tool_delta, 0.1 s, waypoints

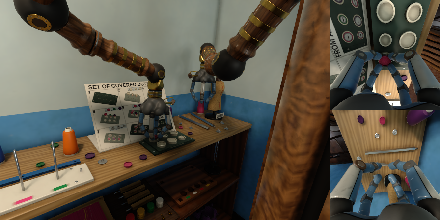R 234 233 1026, 0 100 0, 23 0 97, 36, tips 0 -28 179, 28 0 179, 0 28 179, -28 0 179. L -37 347 744, 0 100 0, 99 0 -11, 35, tips 0 28 179, 28 0 179, 0 -27 179, -26 0 179. Base. Camera 392, 1 29 96, 100 -4 0

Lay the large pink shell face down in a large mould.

R500500500499500500501t500500500i500500500m500500500r500500500 L500500504500500500485t500499500i496500499m500503499r504500499 B500500500
